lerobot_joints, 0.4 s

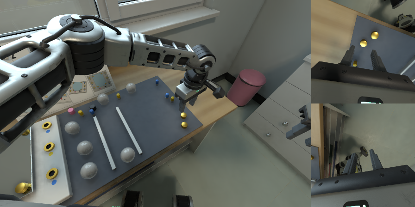R joints 98 94 -104 126 85 -85 55, 301 -385 155, 0 0 -100, -38 -92 0, 36. L joints 87 -7 -108 65 -84 73 113, 444 -92 85, 0 0 -100, -65 76 0, 46. Torso joints 403. Base. Head 5 52. Camera 115 6 509, 61 5 -79, 8 -100 0
{"right_j1.pos": 97.6, "right_j2.pos": 94.4, "right_j3.pos": -104.5, "right_j4.pos": 126.4, "right_j5.pos": 85.3, "right_j6.pos": -84.7, "right_j7.pos": 54.7, "right_grip.pos": 33, "left_j1.pos": 87.5, "left_j2.pos": -7.4, "left_j3.pos": -108.3, "left_j4.pos": 65.2, "left_j5.pos": -84.3, "left_j6.pos": 72.7, "left_j7.pos": 112.9, "left_grip.pos": 42, "t1.pos": 403.2, "forward.pos": 0.0, "left.pos": 0.0, "turn_left.pos": 0.0, "pan.pos": 4.5, "tilt.pos": 52.0}

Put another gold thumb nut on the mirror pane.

{"right_j1.pos": 97.6, "right_j2.pos": 94.4, "right_j3.pos": -104.5, "right_j4.pos": 126.4, "right_j5.pos": 85.3, "right_j6.pos": -84.7, "right_j7.pos": 54.7, "right_grip.pos": 33, "left_j1.pos": 81.9, "left_j2.pos": -9.1, "left_j3.pos": -111.3, "left_j4.pos": 60.9, "left_j5.pos": -87.0, "left_j6.pos": 68.7, "left_j7.pos": 111.7, "left_grip.pos": 42, "t1.pos": 403.2, "forward.pos": 0.0, "left.pos": 0.0, "turn_left.pos": 0.0, "pan.pos": 4.5, "tilt.pos": 52.0}
